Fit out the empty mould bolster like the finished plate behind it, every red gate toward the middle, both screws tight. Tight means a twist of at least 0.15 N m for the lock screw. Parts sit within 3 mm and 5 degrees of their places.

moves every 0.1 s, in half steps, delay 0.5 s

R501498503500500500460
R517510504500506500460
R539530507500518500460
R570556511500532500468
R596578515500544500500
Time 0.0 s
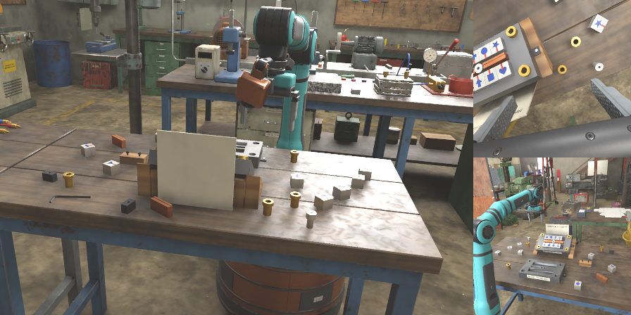C521 R524580492500600500593500463110

R617594516500552500500
R626600518498556499500
R627602519498556499500
R625600519498554499500
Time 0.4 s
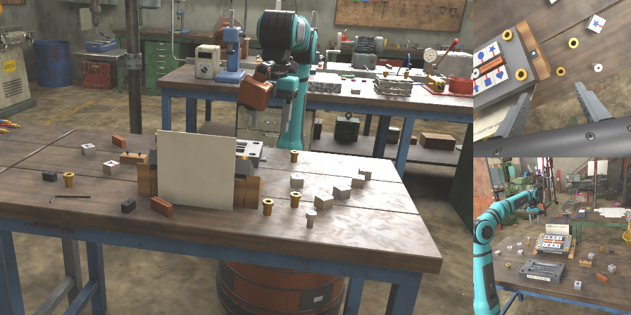C521 R527582493500600500591500459056

R613594519500550500500
R596588515500544500500
R570576511500532500500
R542564506498520499500
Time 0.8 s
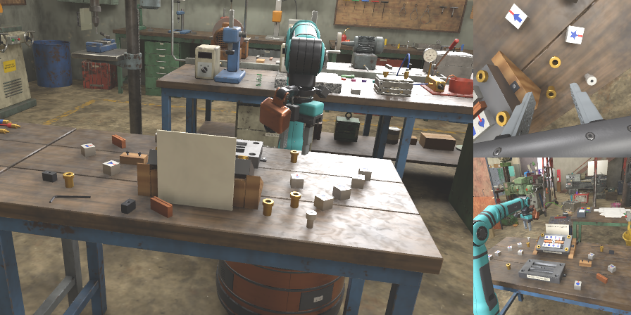C521 R546598495500600500576500435052

R521544505
R508524503
hold
hold
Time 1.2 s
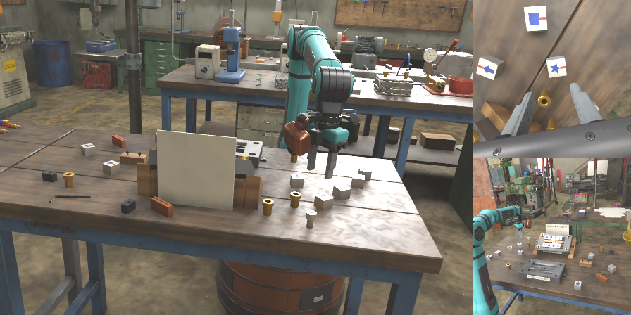C521 R563613497499600500555501416052

hold
hold
hold
R498496503
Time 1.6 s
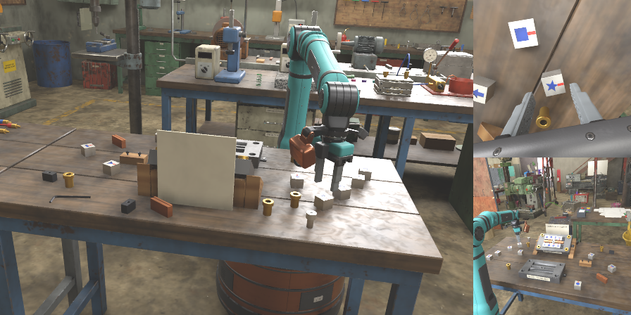C521 R567621498500600500550500413052

hold
R498496506
R499496504
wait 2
R499500502
R500514500
R499530497500498500500
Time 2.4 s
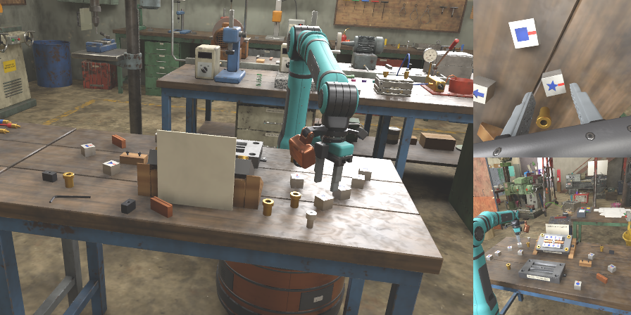C521 R567621498500600500550500413052

R499542497
R499546497
R500538500
R499530502
R499518502
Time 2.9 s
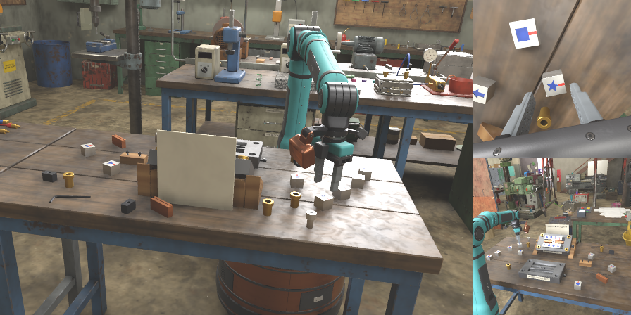C521 R567621498500600500550500413052

hold
hold
R499498502500500500460
R499496502500500500460
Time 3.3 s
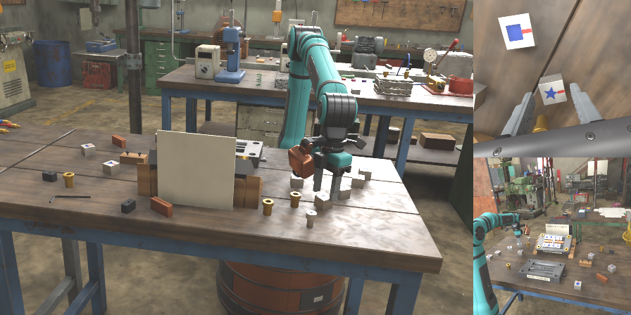C521 R567628497500600500550500414052

R499496502500500500460
R501496503500500500490
R501496503500500500490
R501496503500500500490
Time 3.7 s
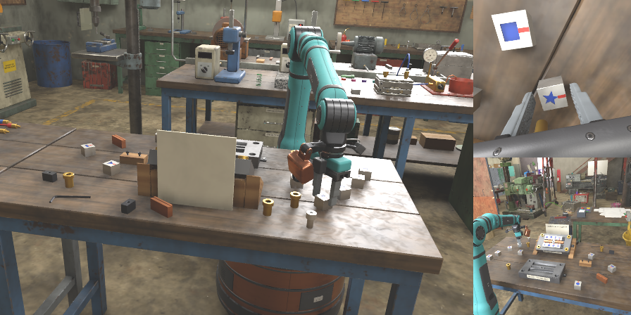C521 R567631497500600500550500414052

hold
hold
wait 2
R497472505
R494450513498502499500
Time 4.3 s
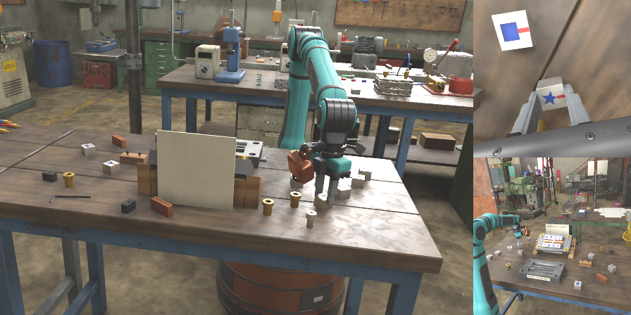C521 R567631497500600500550500414035

R483436532498506499500
R471440553498510499500
R456456579500516500500
R444468600500522500500
R434478619500526500500
R426480631502528501500
R423480639502530501500
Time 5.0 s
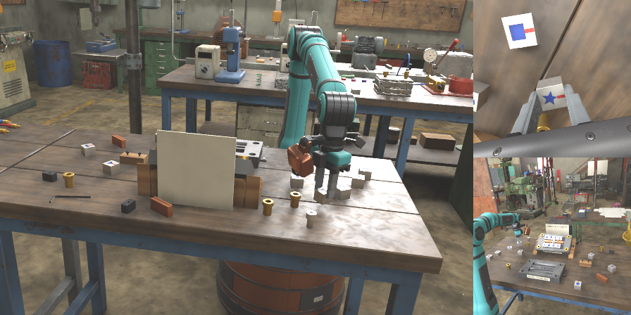C521 R567625499500600500550500413035

R422480640502530501500
R421480642501530503500
R421480642501530503500
R422480643502530501500
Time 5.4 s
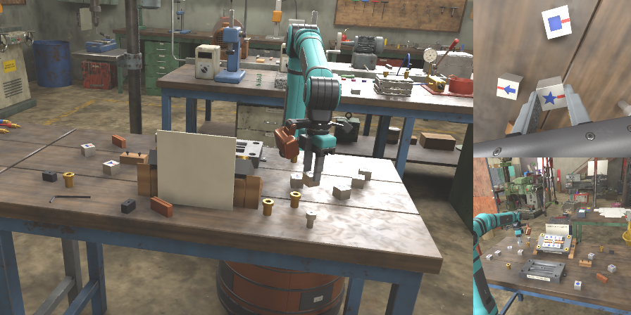C521 R559620513501600499540499408035

R423480641502530501500
R423480641502530501500
R423482641502530501500
R424480637501530503500
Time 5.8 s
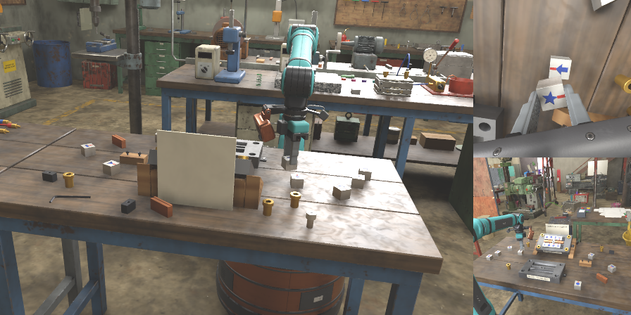C521 R546617535501600500524499403035

R429482630502528501500
R437482614501526503500
R447488597502522501500
R458494576502516501500
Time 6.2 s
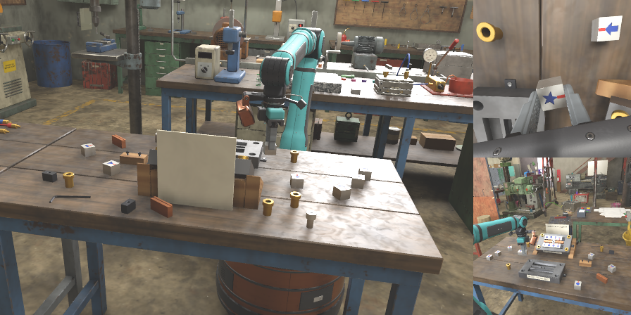C521 R533615557501600500508500400035

R467504560502512501500
R478516540502508501500
R485526526
R492522512
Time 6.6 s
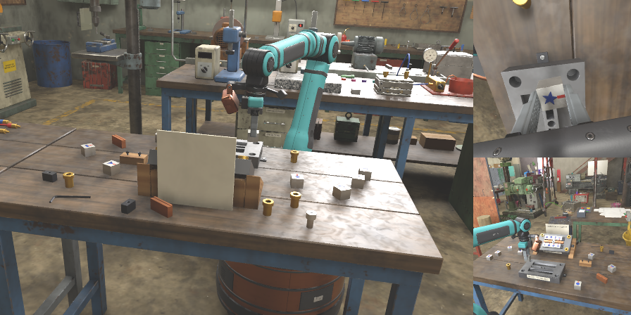C521 R522612578501600499492499400035

R497512505
hold
R501498503
hold
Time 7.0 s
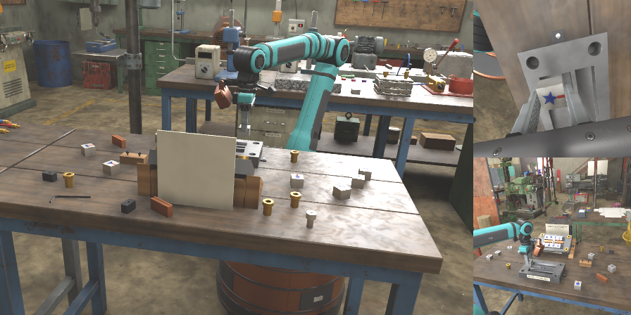C521 R516613589500600500483500401035

hold
hold
hold
R502498501
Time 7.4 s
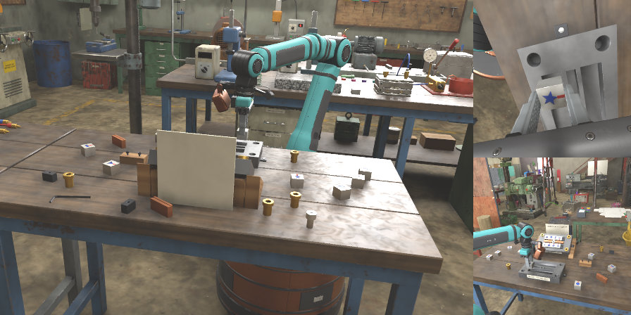C521 R515616590500600500483500402035

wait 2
R498508499
R497518498
R497524498
R497522501
R499516502
R501512503
R502514501
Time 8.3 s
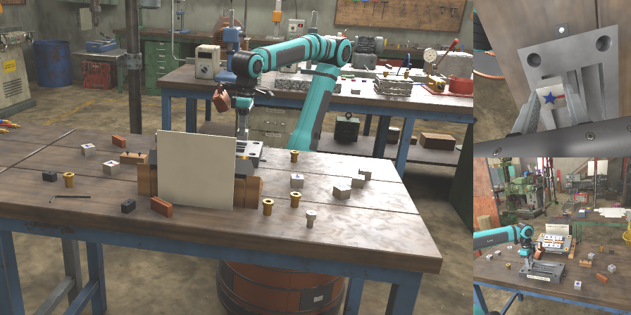C521 R515617590500600500483500402035

R503518502
R503520502500500500500
R503518502
hold
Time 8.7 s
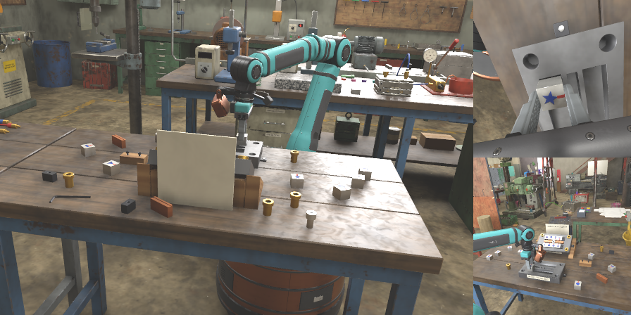C521 R514621590500600500483500402035

hold
hold
R501498503
hold
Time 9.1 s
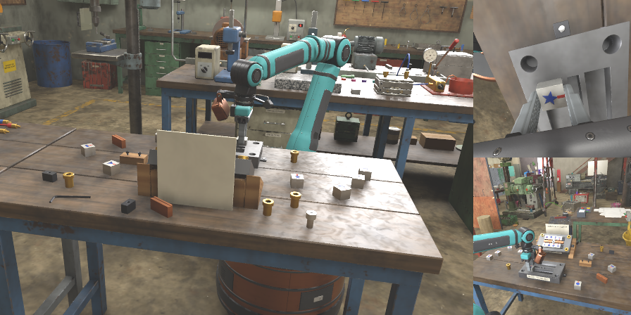C521 R515624590500600500483500401035

hold
R501500503500500500510
R501500503500500500508
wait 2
R502486501
R502462501
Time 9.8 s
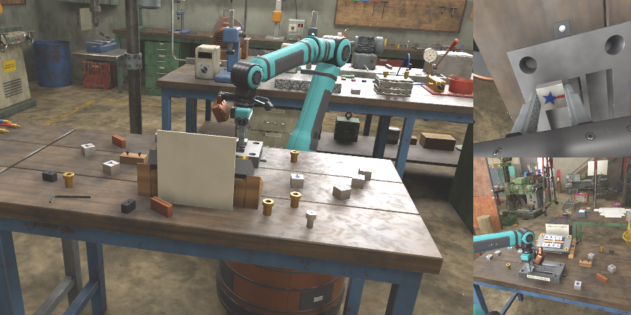C521 R515625590500600500483500401035

R511442495
R526434491
R548446479500500500509
R570466472
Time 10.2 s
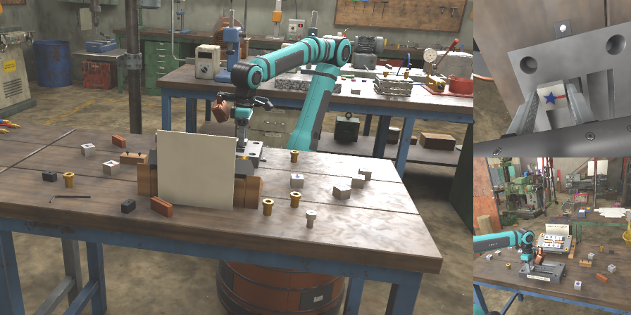C521 R515625590500600500483500401043

R590486464500502500500
R604496457
R614502454
R617504452499502497500
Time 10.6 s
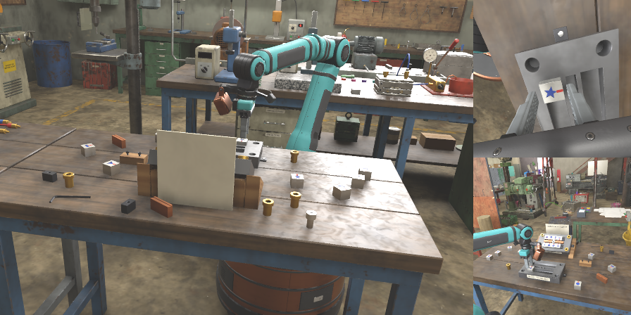C521 R517617589500600500483500401047

R620504451
R621504449
R624504449499502497500
R625504447
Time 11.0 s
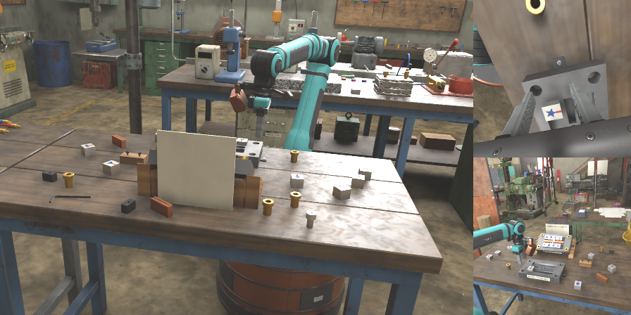C521 R531614583499600500482500402052

R632504444
R636504442499502497500
R642504439
R645506439499502497500
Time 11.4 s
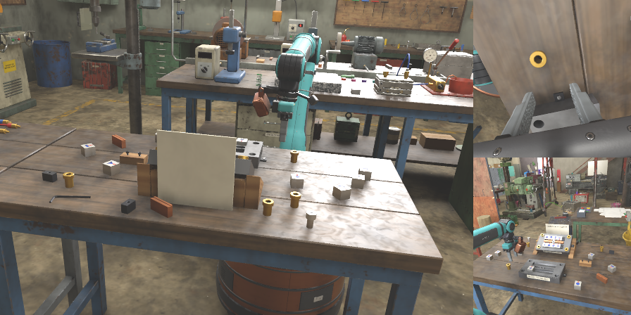C521 R550615575499600500481500402052

R648506438499502497500
R647506440
R632504447499502497500
R615504455
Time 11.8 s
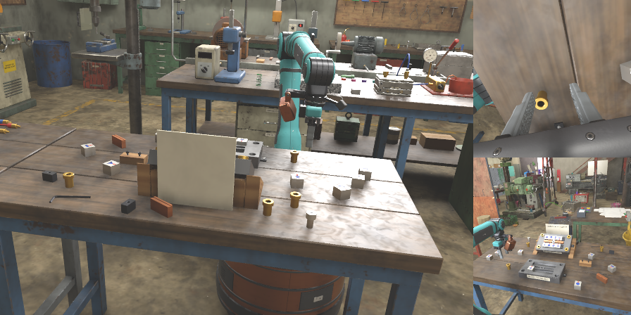C521 R571616566499600501480500402052

R592508464499502497500
R572514472
R550524480
R529532489498502499500
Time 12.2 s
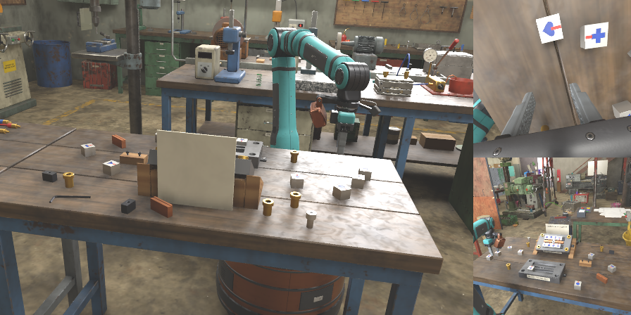C521 R594617556499600501479500402052

R515528496
hold
hold
hold
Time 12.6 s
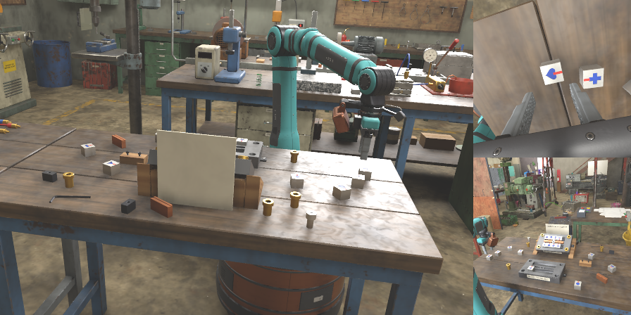C521 R609618550499600501478500402052

hold
R499512502500498500500
R499526502
R499538502
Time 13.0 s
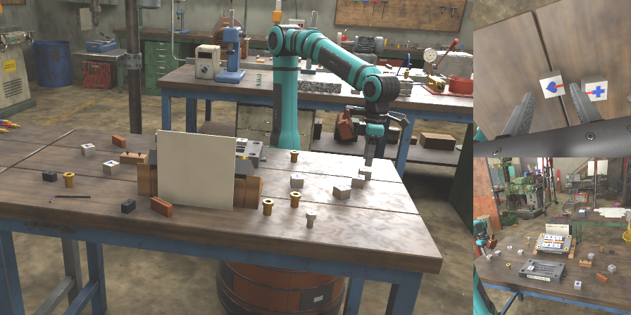C521 R611622549499600500477500403052

R499540502500498500500
R499534502
R499524502
hold
hold
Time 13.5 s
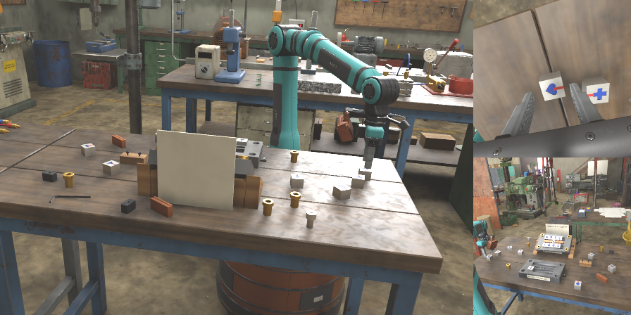C521 R611625549499600500478500402052

hold
R501500503500500500460
R501498503500500500460
R499498502500500500463
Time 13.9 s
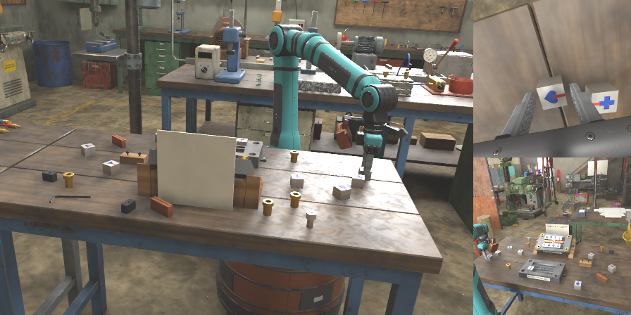C521 R611630549499600500479500402052

hold
hold
hold
hold
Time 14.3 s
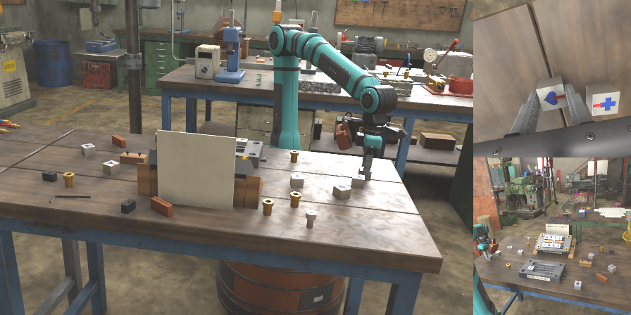C521 R611631549499600500479500402035

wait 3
R493472503498494499500
R484448506498486499500
R463436511498468499500
R442442518500448500500
R423458521500430500500
R412472523500420500500
R406482525499414502500
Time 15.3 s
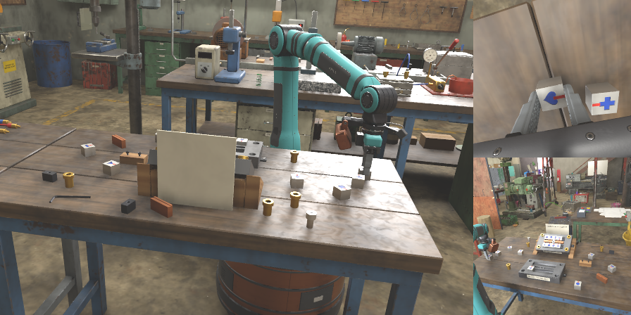C521 R611630549500600500480500402035

R402484528499412502500
R399486528499410502500
R397486527499408502500
R398488525499406502500
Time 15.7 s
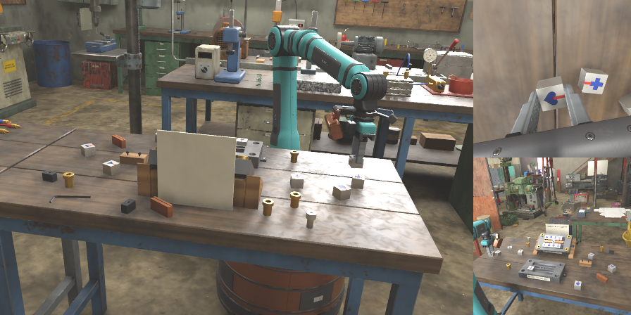C521 R602621551501600500509500400035

R398486525499406502500
R399486528501406503500
R399486528501408503500
R399486528499408502500
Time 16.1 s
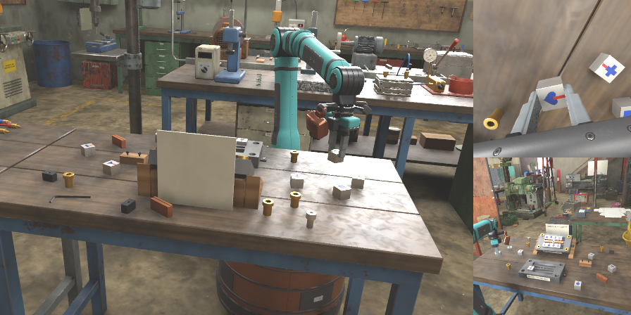C521 R586619555501600500555499417035

R397486527499408502500
R397486527499406502500
R397486527501406503500
R398486525501406503500
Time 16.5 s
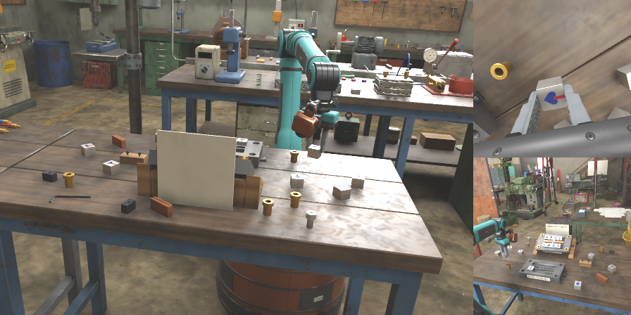C521 R570618559501600500590499456035

R398486525501406503500
R398486525499406502500
R399486528500406500500
R400486526502408501500
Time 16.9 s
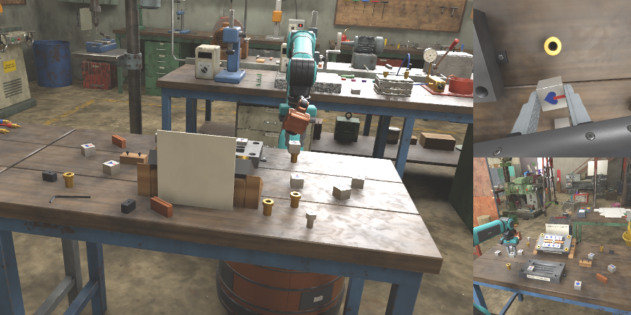C521 R553616563501600500600499506035

R403486526502412501500
R412488523501420503500
R422490519501430503500
R432496519501440503500
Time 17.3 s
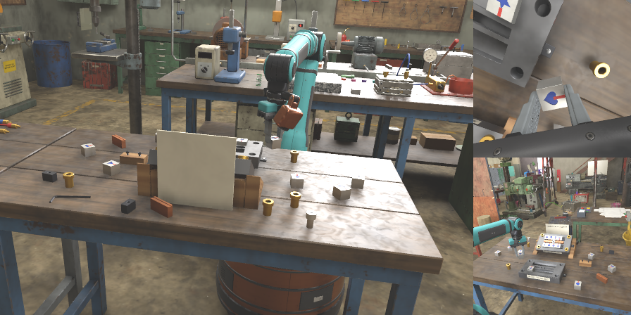C521 R537614567501600500583500555035

R441502516502448501500
R455516513500460500500
R470528509500472500500
R487524505
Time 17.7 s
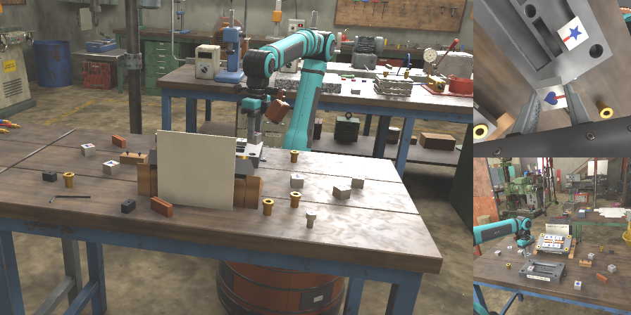C521 R522612571501600500548500588035

R495514504
hold
hold
hold
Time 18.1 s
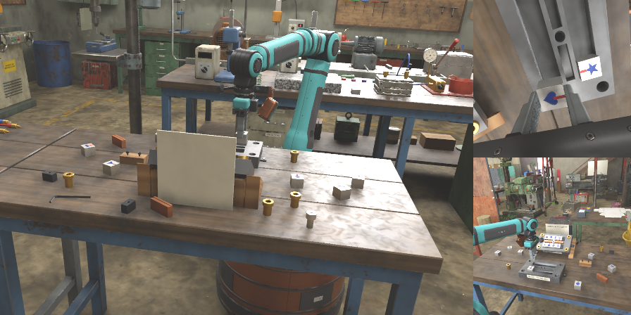C521 R512614573500600500521500598035

hold
hold
hold
R503496502
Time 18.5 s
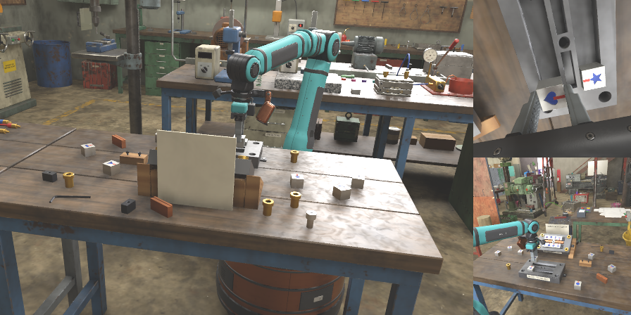C521 R511617573500600500517500599035

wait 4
R499508502
R499518502500498500500
R499524502
R500520500
R502514501
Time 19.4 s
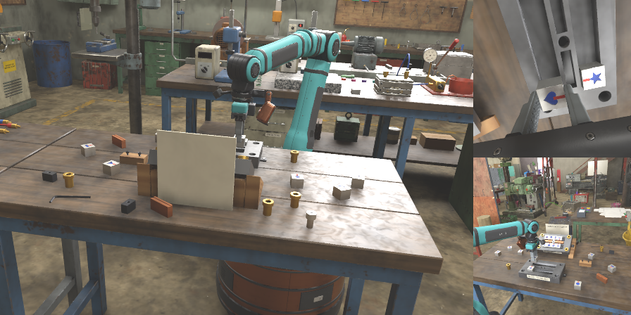C521 R512617573500600500517500598035

R502510501
R502512501
R503516502
R503518502
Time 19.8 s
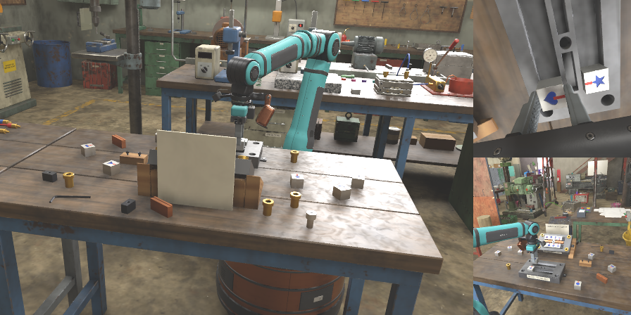C521 R511620573500600500517500599035

R503516502
R502510501
hold
hold
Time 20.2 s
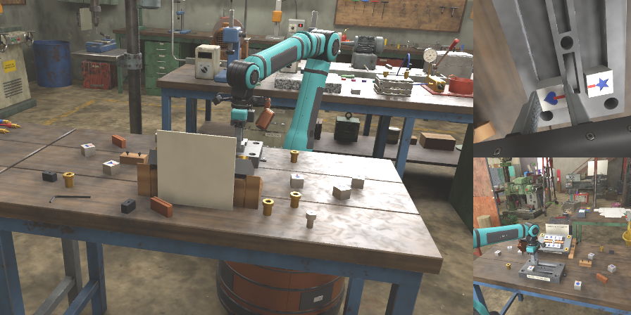C521 R511622573500600500516500599035

hold
R502500501500500500510
R502500501500500500508
hold
